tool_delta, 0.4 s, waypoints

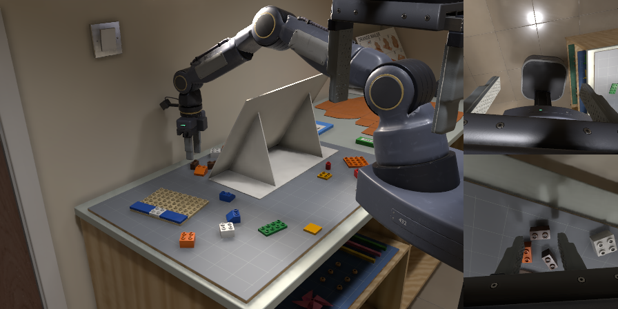R -131 516 1230, 0 100 0, 33 0 94, 46. L 144 123 404, 0 100 0, -56 0 83, 110. Base. Camera 577, -1 39 92, 100 3 0

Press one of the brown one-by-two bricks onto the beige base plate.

R499499509 L500500500500500500500 B500500500
